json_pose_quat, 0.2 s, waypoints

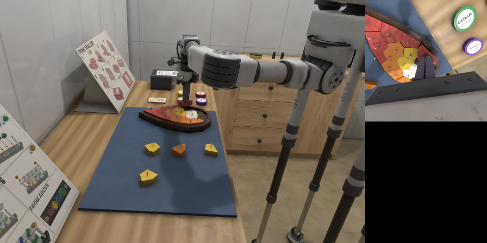R 527 -370 84, -1 -1 -100, -72 -70 1, 2. Base. Camera 967 584 531, -36 -80 -47, -92 39 5
{"arm": {"position": [0.527, -0.370, 0.084], "rotation": [0.005, 0.921, -0.389, -0.001], "gripper": 0.002}, "base": [0.000, 0.000, 0.000]}

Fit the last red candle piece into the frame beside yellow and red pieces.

{"arm": {"position": [0.527, -0.370, 0.077], "rotation": [0.005, 0.920, -0.392, -0.001], "gripper": 0.000}}
